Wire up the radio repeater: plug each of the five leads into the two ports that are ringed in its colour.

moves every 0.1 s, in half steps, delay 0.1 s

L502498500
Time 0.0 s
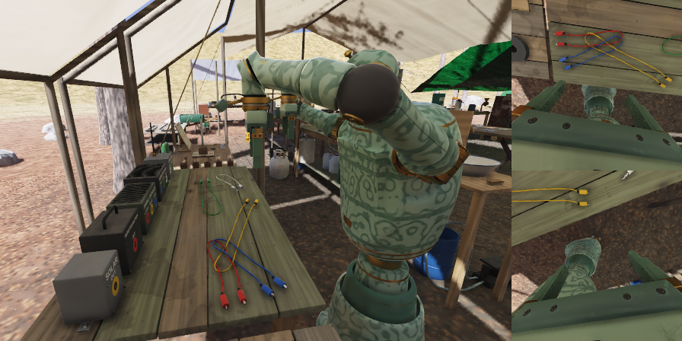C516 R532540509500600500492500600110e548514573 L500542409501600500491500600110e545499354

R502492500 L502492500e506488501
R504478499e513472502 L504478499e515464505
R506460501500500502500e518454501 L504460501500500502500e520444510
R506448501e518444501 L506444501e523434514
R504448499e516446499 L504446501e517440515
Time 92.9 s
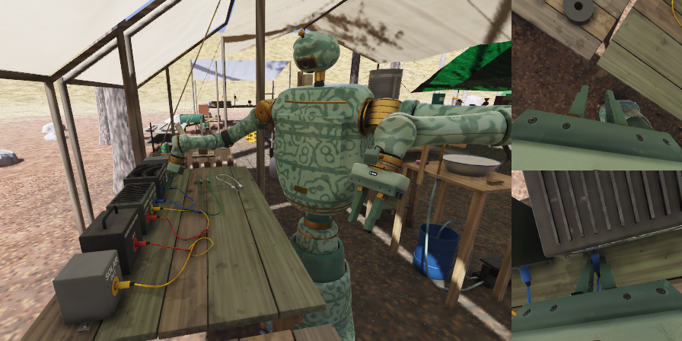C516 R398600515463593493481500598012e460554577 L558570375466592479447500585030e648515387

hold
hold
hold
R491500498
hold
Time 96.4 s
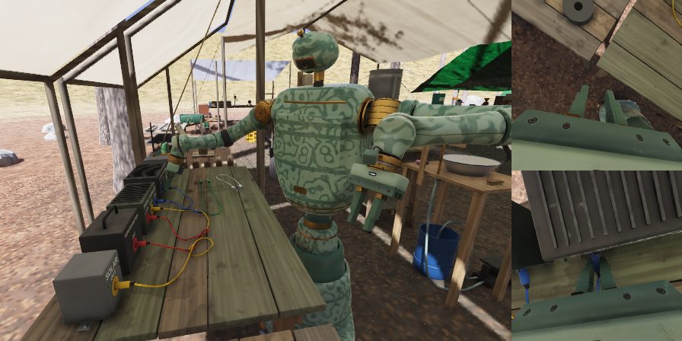C516 R396599516462592493481500598012e460553578 L557570375466592479447500585030e648515387

R475500496
R477500496
R479500498
hold
hold
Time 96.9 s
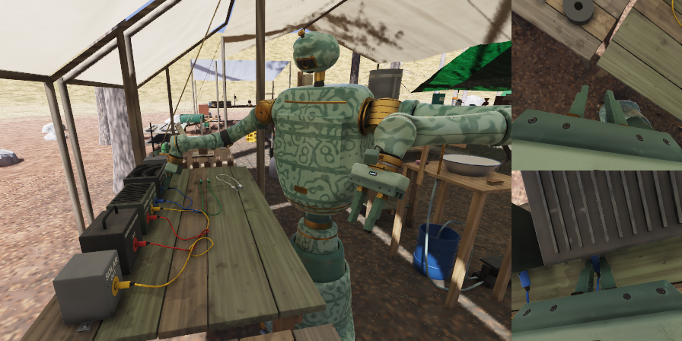C516 R395599516462592493481499598012e459553577 L558570375466592479447500585030e648515387

hold
R488500500
R496500501
R500500502
R504498501
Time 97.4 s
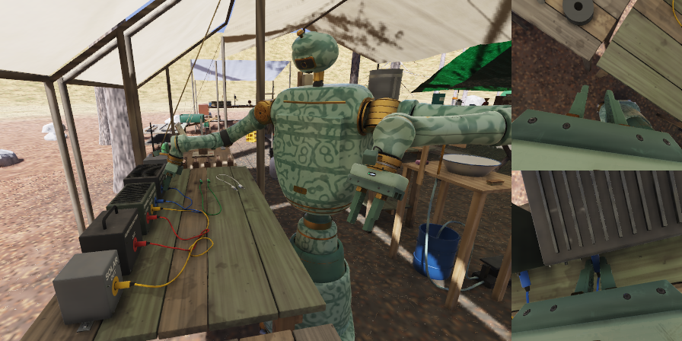C516 R395599516461592493481499598012e460553578 L557570375466592479447500585030e648515387

R504498501
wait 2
R502498502
hold
R502498502
hold
R502498502500500500518
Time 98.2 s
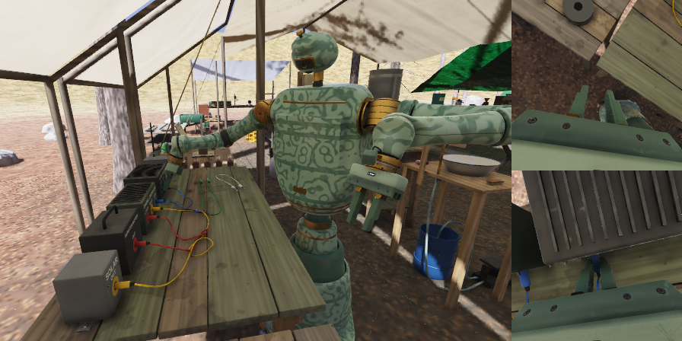C516 R395599516460591492481500598012e460553578 L557570375466592480447500585030e648515387

hold
hold
hold
R505492503
R516470507500502500500
R528450521500510500500
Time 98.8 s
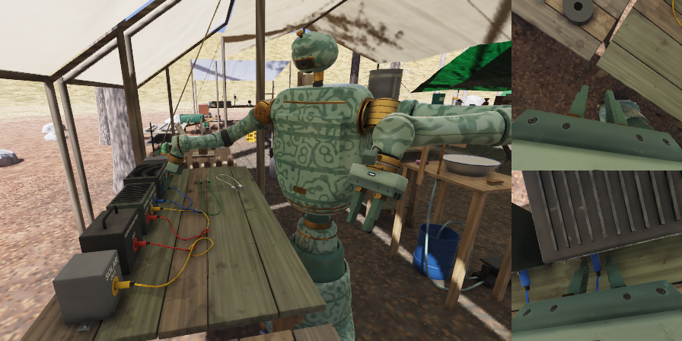C516 R396598516460591492481500598030e460551580 L557571375466592480447500585030e648515387

R541444543500528500500e511460539
R546458563502546498500e524476540
R544482573502558498500
R539504578502562498500
R537514579502564498500
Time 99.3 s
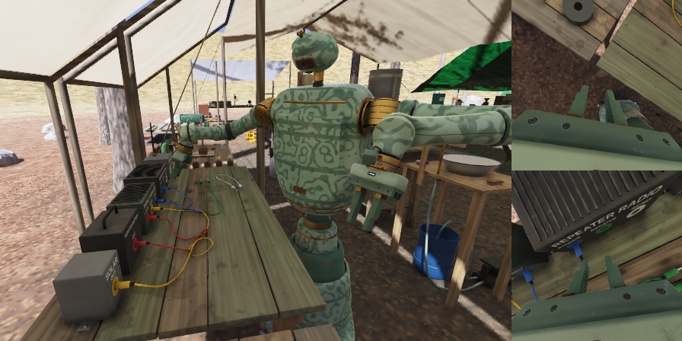C516 R405588527460591503509500600030e465546588 L557570375466592480447500585030e648515387

R537514579502564498500
R539512578502566500500
R539512580502566500500e535506522
R541512580502566498500e534504520
R541514578502566498500e532500520
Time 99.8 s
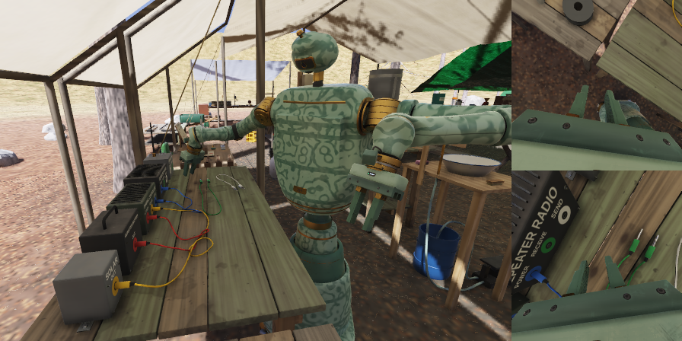C516 R416592549470592526566501575030e476548595 L557571375466592480447500585030e648515387

R540514576502566500500
R537512570502560500500
R530508553502546500500
R518506533500530500500
R509502515
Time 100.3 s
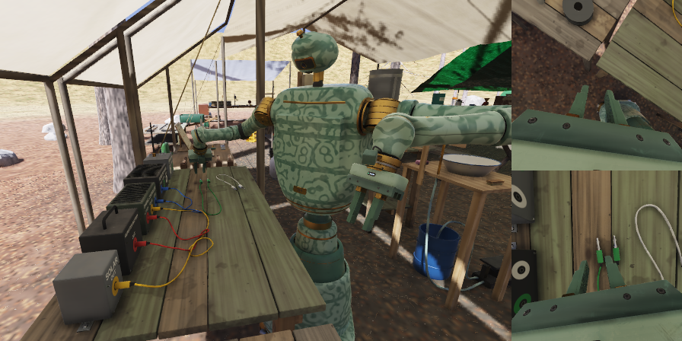C516 R425595564485592536593501538030e482546599 L557570375466592479447500585030e648515387

hold
hold
hold
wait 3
R498500498
hold
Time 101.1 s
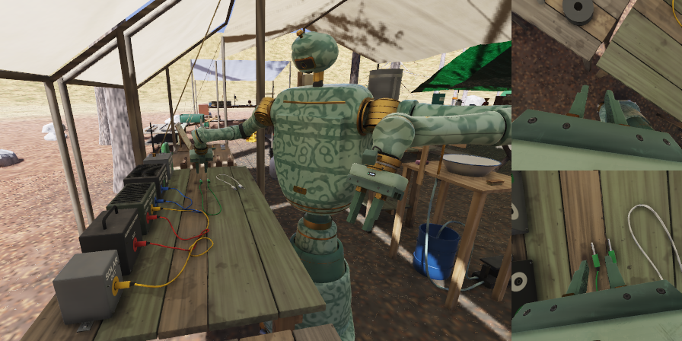C516 R426595566487592537595501532030e483546600 L557570375466592479447500585030e648515387

hold
hold
R498514498
R493528497500498498500
R491540496
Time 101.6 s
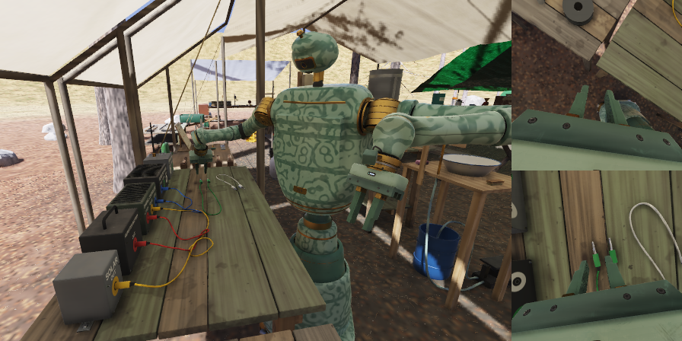C516 R425598566487592537595501532030e483546599 L557570375466592479447500585030e648515387

R493546495e499526486
R497544496500498500500e504526487
R500538500e506522491
R500524500e505514495
R500514500
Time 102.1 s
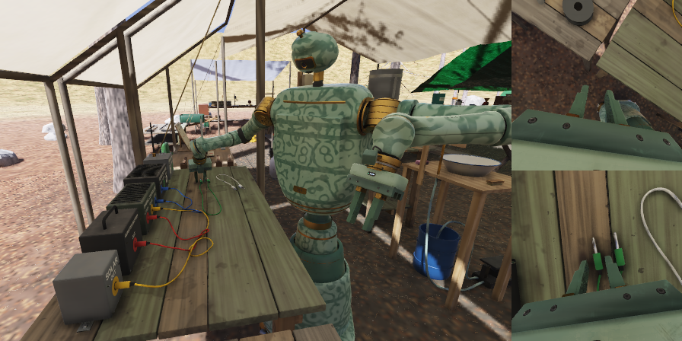C516 R424608565487592537594499534030e483552596 L557571375466592480447500585030e648515387

R500506500
hold
hold
R500500500500500500470
hold
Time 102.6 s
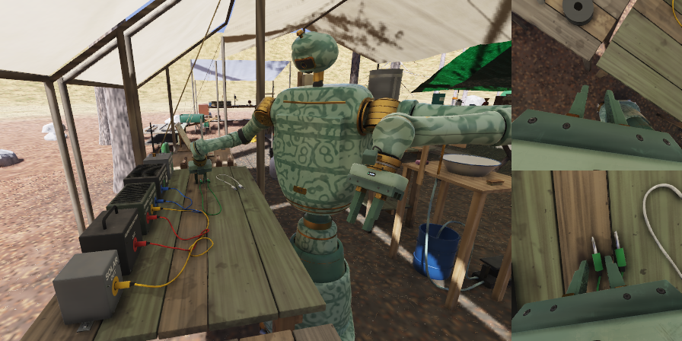C516 R424609565487592537594500534019e483553596 L557570375466592479447500585030e648515387

hold
hold
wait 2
R498472498500498500500
R495442497500494500500
R491408494500484500500
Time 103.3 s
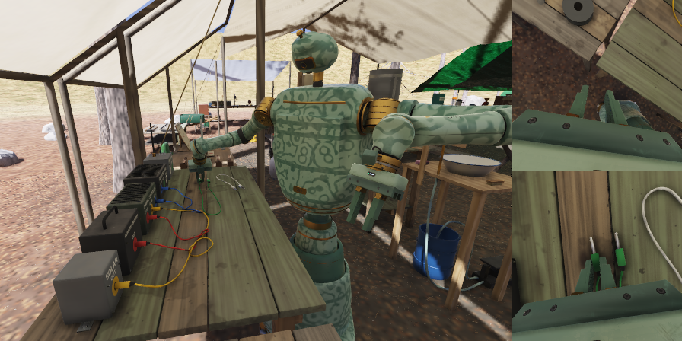C516 R423606565486592536594500535012e483552596 L557570375466592479447500585030e648515387

R486392490500474500500e484458511
R479408484500456500500e492484503
R476438480500442500500e503512495
R474466478500436500500
R474484478500436500500
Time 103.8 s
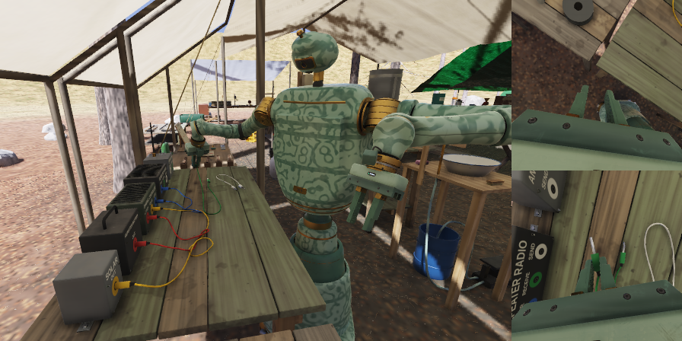C516 R418584560473592528572500570012e482548598 L557570375466592480447500585030e648515387

R475496476500434502500
R477502476498434502500
R477506476498434500500
R477512476498434500500
R479520475498432500500
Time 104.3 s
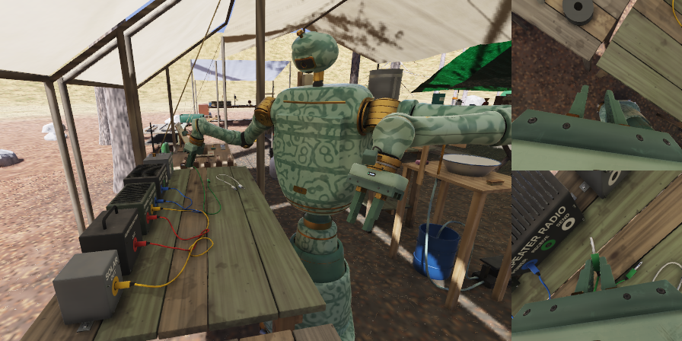C516 R412585554462592508521500598012e486560593 L557570375466592479447500585030e648515387

R481526475498436502500e514540475
R484522481500450502500e509530480
R490516488500466502500
R497508494500482500500
hold
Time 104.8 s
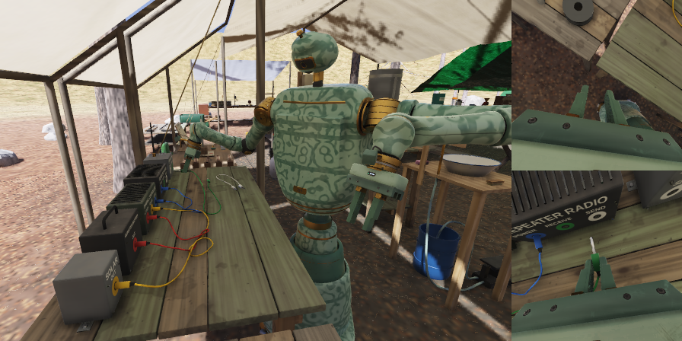C516 R408590550462592493481500598012e488566589 L557570375466592479447500585030e648515387

hold
hold
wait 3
R494514481
R488528459
R484536446
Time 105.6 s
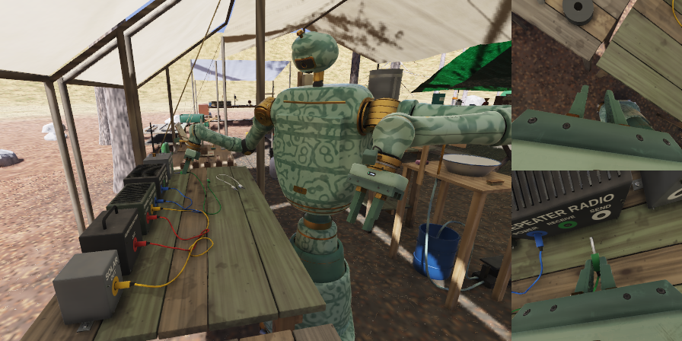C516 R407593546462592493481500598012e486567587 L557570375466592479447500585030e648515387

R481538442500498498500
R477530453
R474518468e473508475
R478508482
R488502492
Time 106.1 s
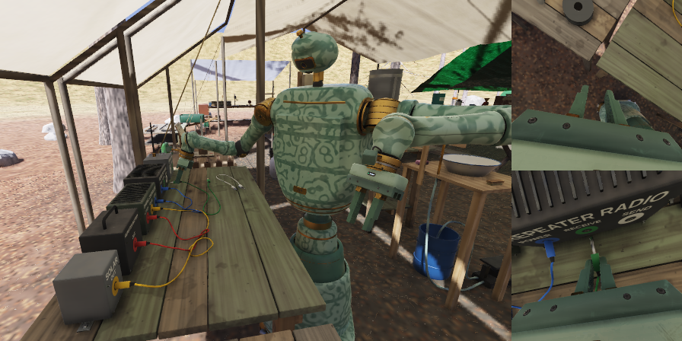C516 R401599536463593493481500598012e479568582 L557570375467592479447500585030e648515387

R496498499
hold
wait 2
R498500500
R493500497
R491500496
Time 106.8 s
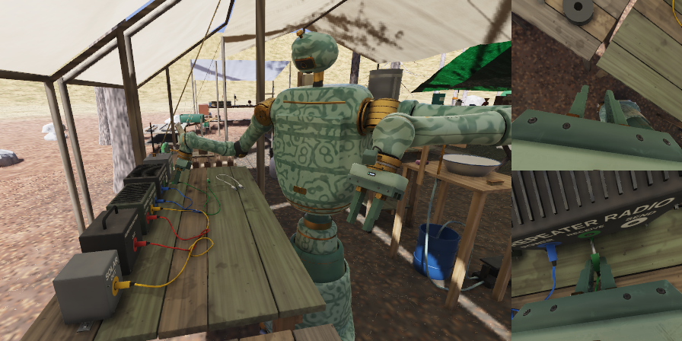C516 R400600536463593493481500598012e478568581 L557570375466592479447500585030e648515387

R489500496
R489500498
R489498498
R489500498
R489500498
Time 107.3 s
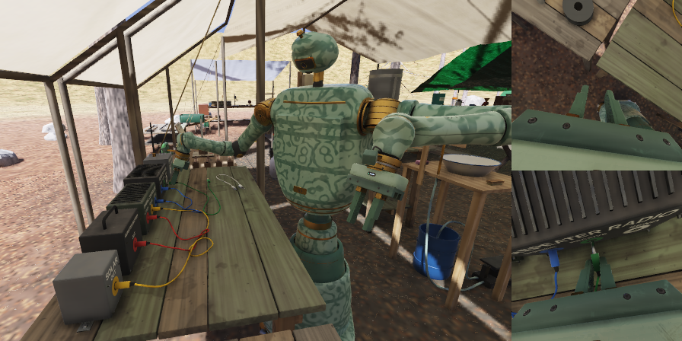C516 R397599535463593493480500598012e476568580 L557570375466592479447500585030e648515387

R489500498
R487500498
R486500499
R484500499
R486500499
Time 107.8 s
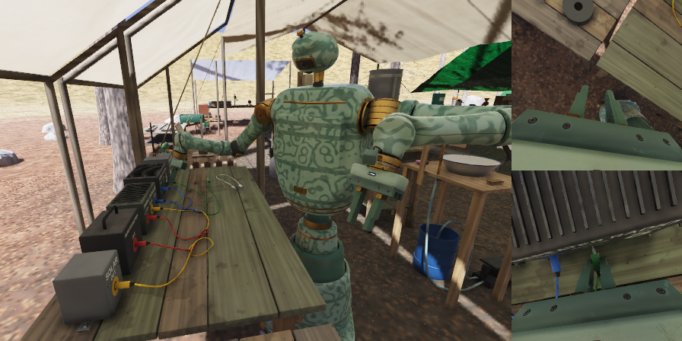C516 R395599534463593493480500598012e474567579 L557570375466592479447500585030e648515387

R485500497
R481500497498500502500
R477500496
R475500495
R471502495
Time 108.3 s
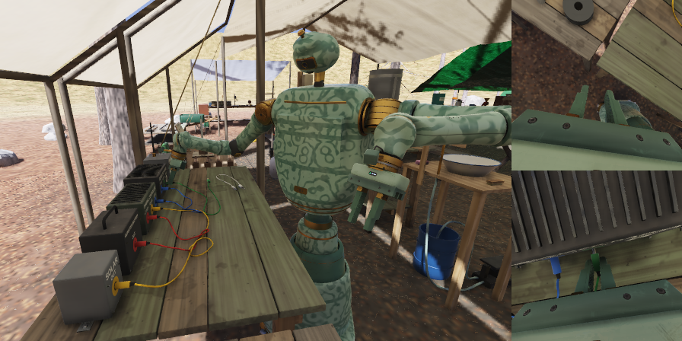C516 R394599534464593493480500598012e472566578 L558570375466592479447500585030e648515387

R473500495
R475500495
R479500494
hold
hold
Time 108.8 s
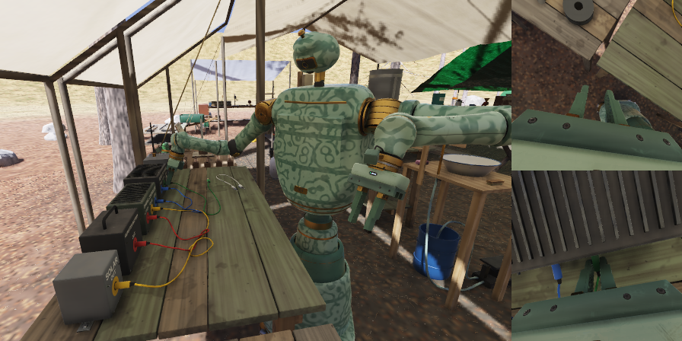C516 R392599534464593493480500598012e470566577 L558570375466592479447500585030e648515387

R487500498
R494500501
R498500500
R502498502
hold
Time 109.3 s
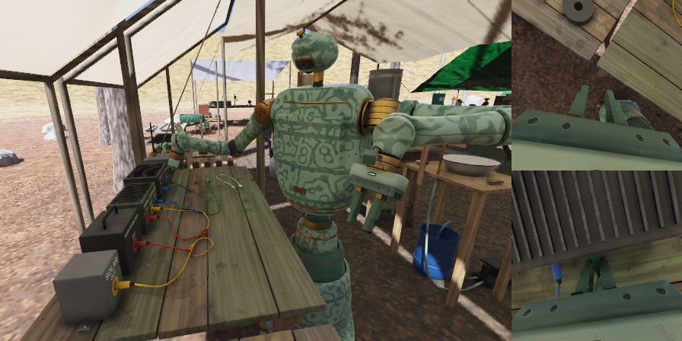C516 R392600534463593492480500598012e471566578 L557570375467592479447500585030e648515387

hold
hold
R502498502500500500518
hold
hold
hold
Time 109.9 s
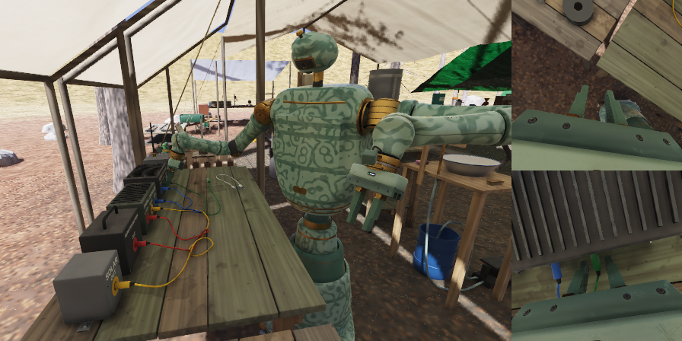C516 R392599534463593492480500598030e472566578 L557570375466592479447500585030e648515387

R506488501
R515466503
R531448515500512502500e508486521
R549444534502532500500e520486531
R560460548502550500500e531488535
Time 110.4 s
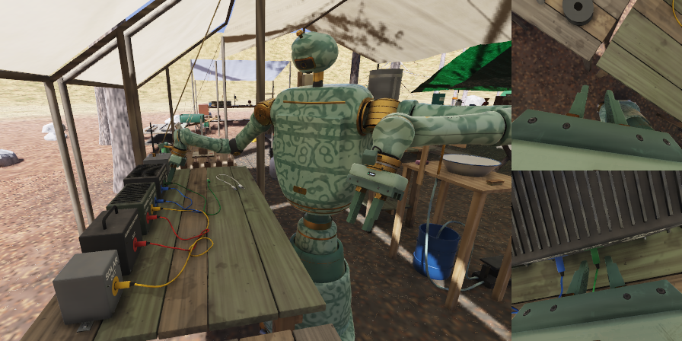C516 R395594535462592493483500599030e473564580 L557570375466592479447500585030e648515387

R561486554502558500500e534494532
R559506554502564500500e538500528
R557512555502566500500e535498524
R557512557502566500500e533492524
R559512556502566498500e531490527
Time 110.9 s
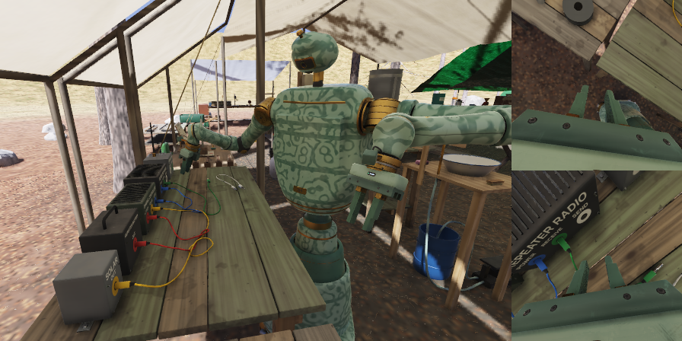C516 R411590548463592513533500594030e482563588 L557570375466592479447500585030e648515387

R559514556502566498500
R559514554502566500500
R561512556502566500500e522454541
R563510553502566500500e516442544
R553510545502558498500
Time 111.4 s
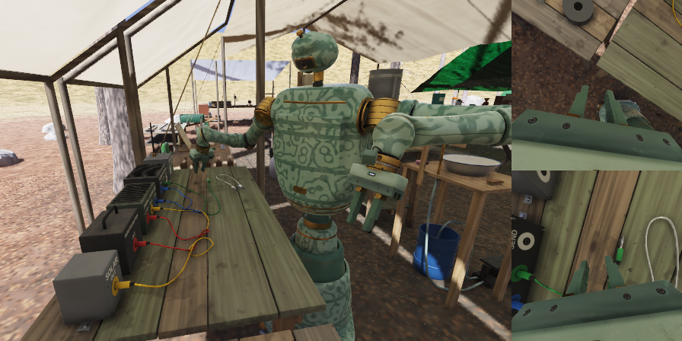C516 R428593563477592532582501557030e490555598 L557570375466592480447500585030e648515387

R539508534502542498500
R522504520502524500500e505472515
R512502510500512500500
hold
R500500500
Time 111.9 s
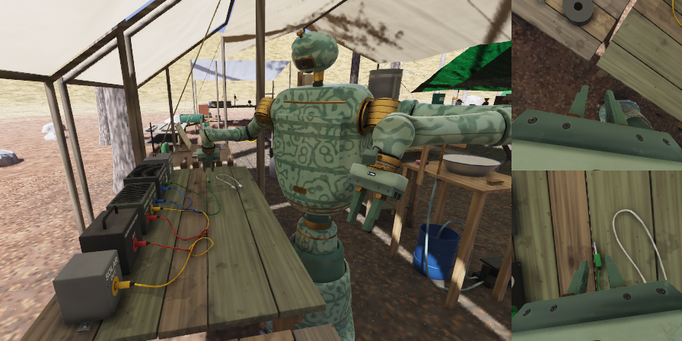C516 R435595569487592537595500532030e492549602 L557570375466592480447500585030e648515387

hold
hold
hold
R498514500500498500500
R496530499
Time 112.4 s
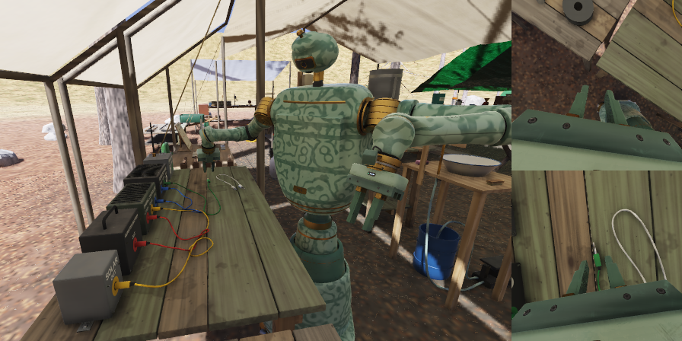C516 R435595569487592537595500532030e492549602 L557570375466592479447500585030e648515387

R496544499500498500500
R497548496500496500500
R500546498
R500536500
R500526500
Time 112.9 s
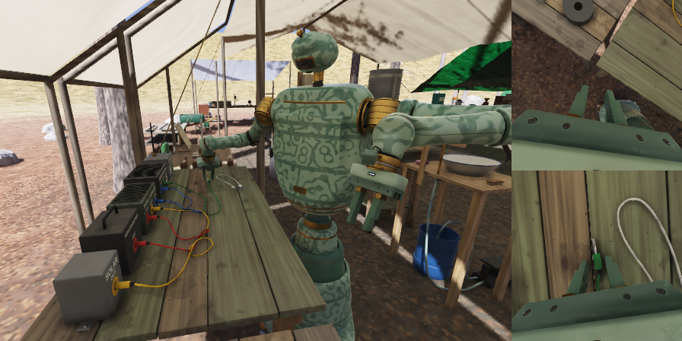C516 R434607568487592537594500535030e494557598 L557570375466592479447500585030e648515387

R500516500
hold
hold
hold
R500500500500500500469
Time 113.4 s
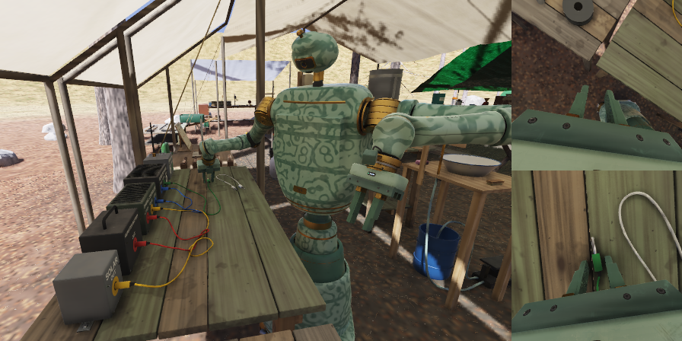C516 R434609568486592537594500535030e495558598 L557570375466592479447500585030e648515387

hold
hold
hold
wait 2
R496476509500498500500
R489452518500494500500e500484510
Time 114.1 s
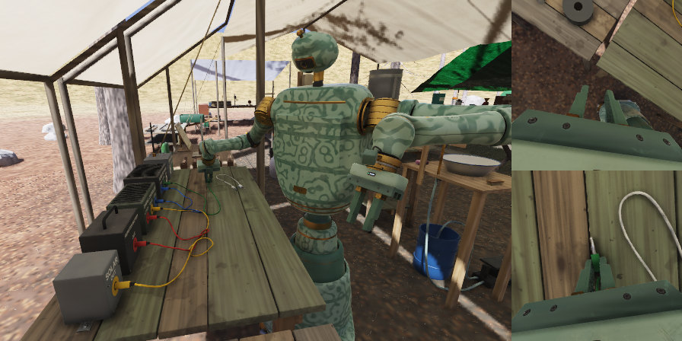C516 R434609568487592537594500535012e495558598 L557570375466592479447500585030e648515387

R481426528500490500500e499474516
R473410540500484500500e499470516
R463412552500472500500e508484511
R455426563500458500500e518510499
R448452573500448500500
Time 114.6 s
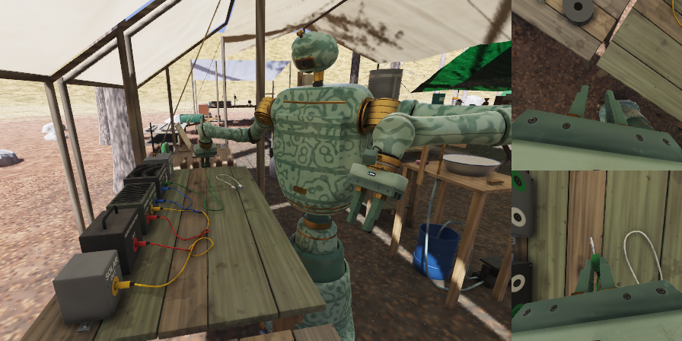C516 R427589578481592533587500550012e496553601 L557570375466592480447500585030e648515387

R444472580500444502500
R444488580500442502500
R442496580500442502500
R441502578500440502500
R443504578500440502500
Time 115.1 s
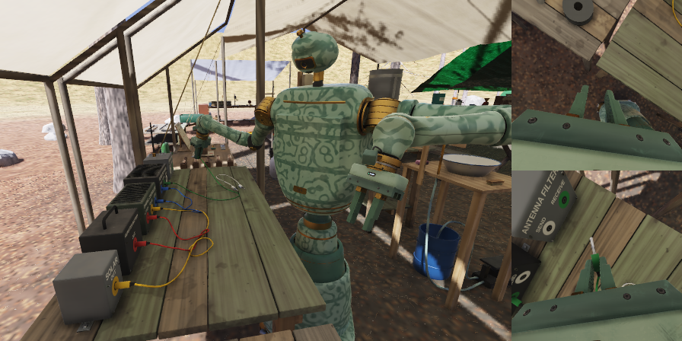C516 R411584600466593517546500589012e497562595 L557570375466592480447500585030e648515387

R443508578501440504500
R443514576501442504500
R443520578500442502500
R444524573500444502500
R458522559502456502500
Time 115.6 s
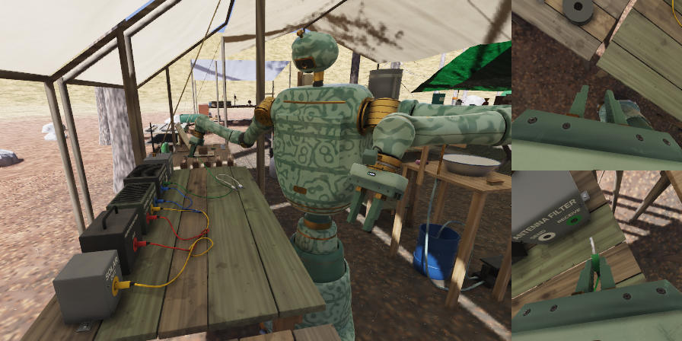C516 R397587620462593497495502600012e483555594 L557570375466592480447500585030e648515387

R471518540502470502500
R486510521502484502500
hold
hold
hold
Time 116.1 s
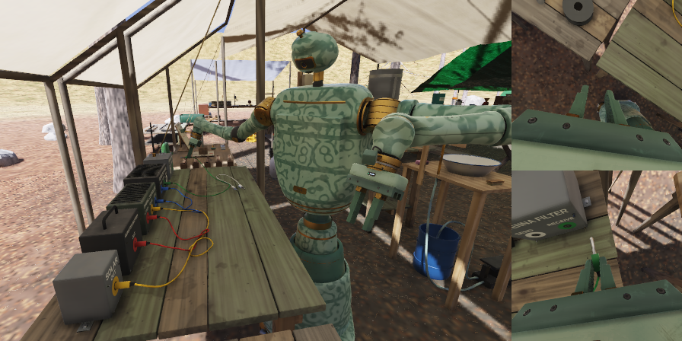C516 R393590626462592492481500598012e476550594 L557570375466592479447500585030e648515387

hold
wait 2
R496512480
R490528459
R486538448
R484538446500500498500
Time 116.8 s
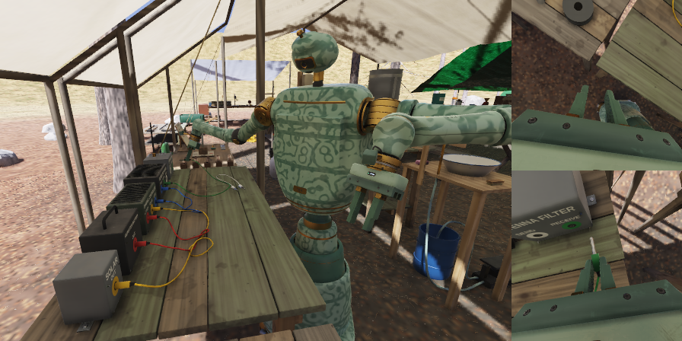C516 R391593621462592493481500598012e477553593 L557570375466592479447500585030e648515387

R477530453
R473520466
R479508484
R487502494
hold
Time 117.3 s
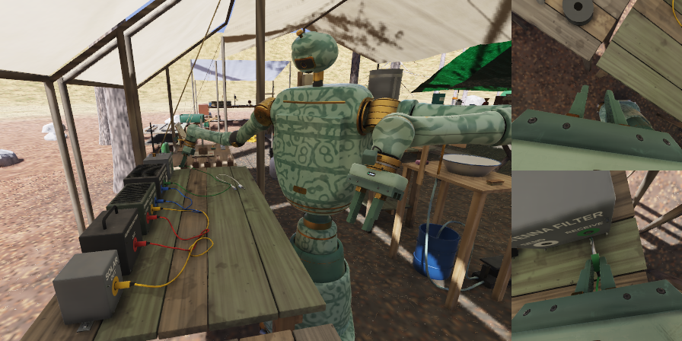C516 R386599612463593493481500598012e474556589 L557570375466592479447500585030e648515387

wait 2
R500498500
R502496498500498500500
R499496496
R495498497
R489498498
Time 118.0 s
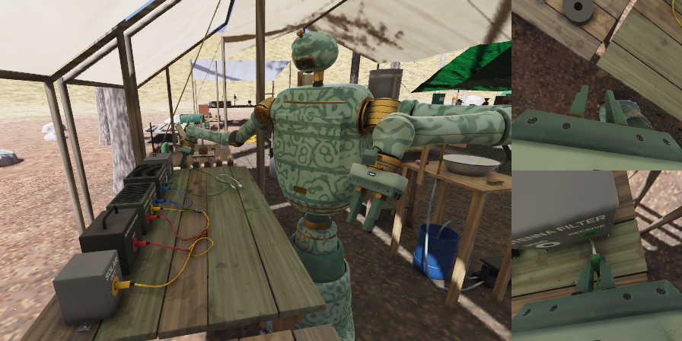C516 R385599611463593493480500598012e474555589 L557570375466592479447500585030e648515387

R489498498
R489498498
R489500498
R487498496
R489498498
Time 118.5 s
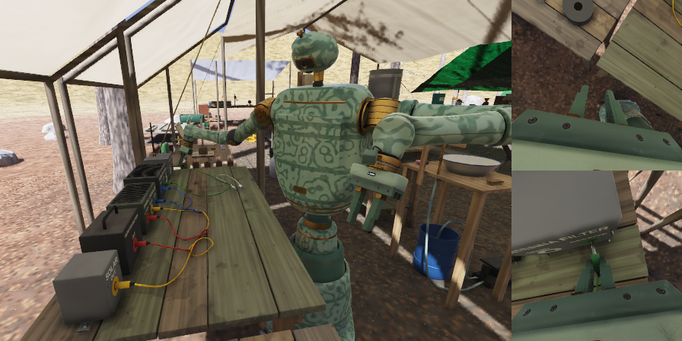C516 R382599611463593493480500598012e471553588 L557570375466592479447500585030e648515387

R489498498
R489500496
R487500496
R487500496
R487500496
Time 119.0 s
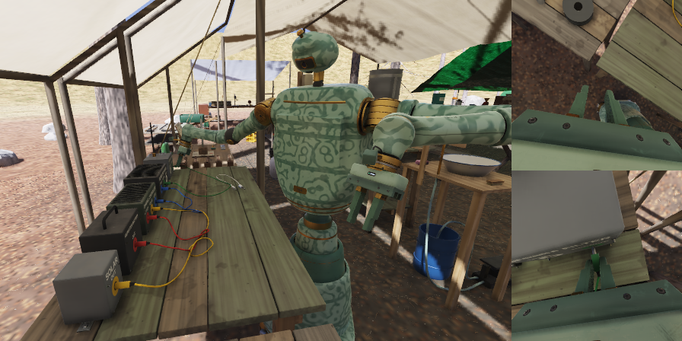C516 R380599611463593493481500598012e468552587 L557570375466592479447500585030e648515387

R487500496
R483500495498500502500
R480500493
R480500493
R482500493
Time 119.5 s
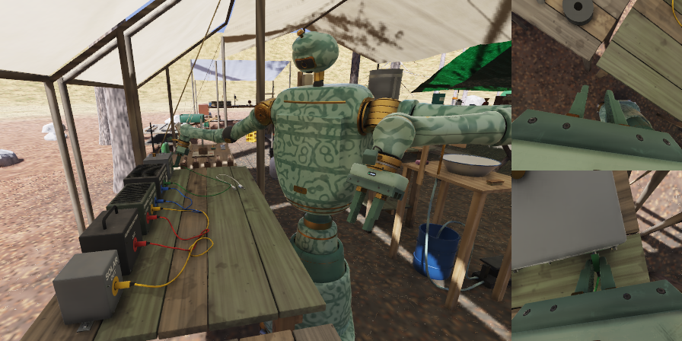C516 R378599610464593493481500598012e464549586 L557570375466592479447500585030e648515387

R482500493
R480500491
R478500492
hold
hold
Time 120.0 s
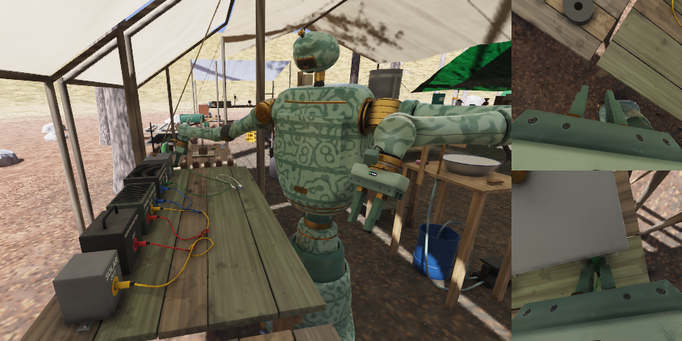C516 R377599610465594493480500598012e462547584 L558570375466592480448500585030e648515387

R489498496497500507500
R496498499
R500496500
R502496502
R502496500
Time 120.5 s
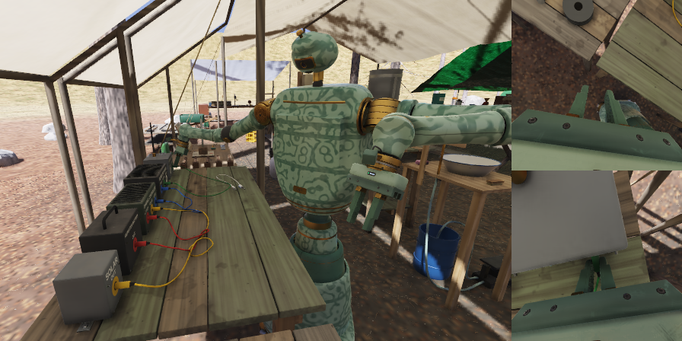C516 R377599610463593492480500598012e464549585 L557570375467592479447500585030e648515388

R502496500
hold
hold
R502498500 B500500500
hold
hold
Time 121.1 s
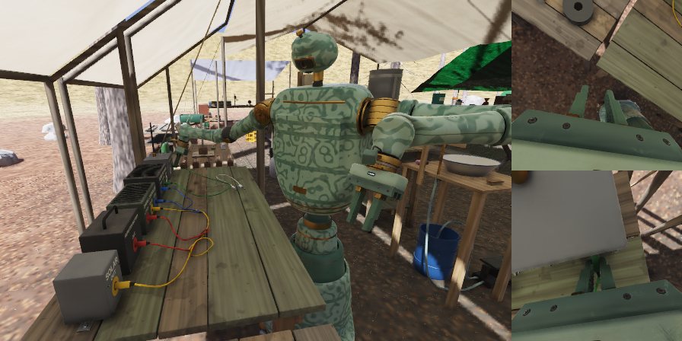C516 R377599610463592492480500598012e464549585 L557570375467592479447500585030e648515387

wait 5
R500498500500500500518
hold
hold
hold
R504494501
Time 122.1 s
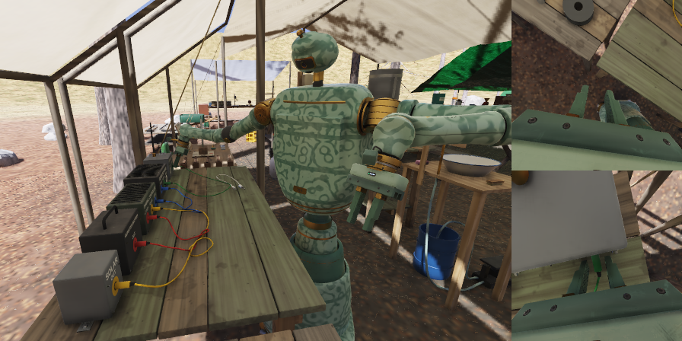C516 R377599610463592492480500598030e464549585 L557570375466592479447500585030e648515388

R515472503
R530452498500494500500
R557442479500478500500
R584448458500462500500
R599470439500450500500
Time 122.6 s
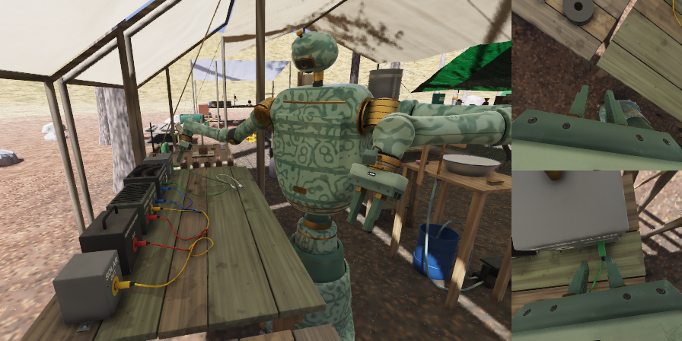C516 R388588605464592487466500594030e475555590 L557570375467592479447500585030e648515387

R602494426500440500500
R605508420498434500500
R605510418498434500500
R607510417498434498500e572524507
R607508417498434498500e566516506
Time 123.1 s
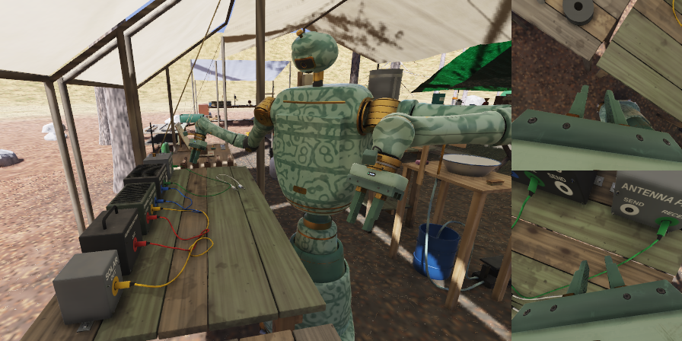C516 R414589585475592471422499563030e496564593 L557570375467592479447500585030e648515387

R607508417498434498500e565508508
R609510417498432498500e563504509
R609510417496432499500e558502506
R607510419496434499500e554498504
R605508422498436498500e547496503
